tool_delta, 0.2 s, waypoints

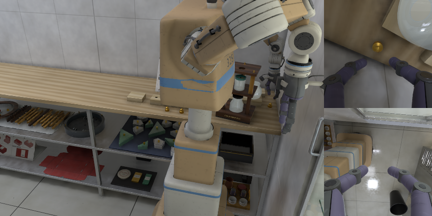R 329 417 649, 0 100 0, -22 0 -98, 33, tips 0 -25 146, 0 24 147. L 644 757 1490, 11 99 3, -27 0 96, 37, tips 0 27 146, 0 -27 147. Base. Camera 838, 0 49 87, 100 0 0

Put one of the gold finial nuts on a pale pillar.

R500500500500500500501t500499500i500500500 L500500503500500500499t500500500i500500500 B500500500
